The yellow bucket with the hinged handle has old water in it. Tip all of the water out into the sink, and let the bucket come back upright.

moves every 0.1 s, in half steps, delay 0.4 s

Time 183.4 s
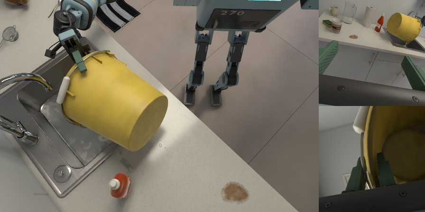C569 R443655337545495411505600497020e443683455 L691648362416514448447491584110e723700436

hold
hold
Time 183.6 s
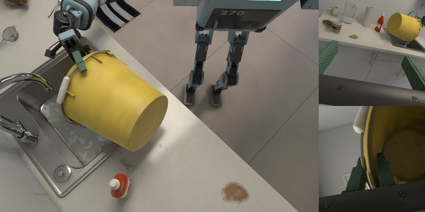C569 R443655337545495411505600497020e443683455 L691648362416514448447491584110e723700436

hold
R501498503
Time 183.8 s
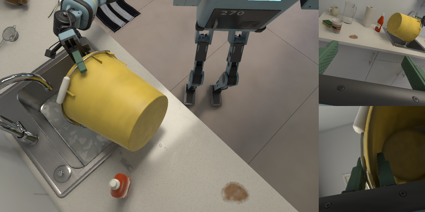C569 R443655337545495411505600497020e443683455 L691648362416514448447491584110e723700436

Re504520493
Re506530485
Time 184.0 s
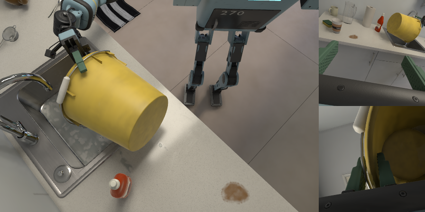C569 R443655337545495411505600497020e443683455 L691648362416514448447491584110e723700436

Re510536480
Re511538478
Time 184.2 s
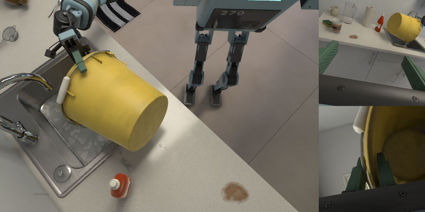C569 R443655337545495411505600497020e443683455 L691648362416514448447491584110e723700436

Re512540477
Re513540475
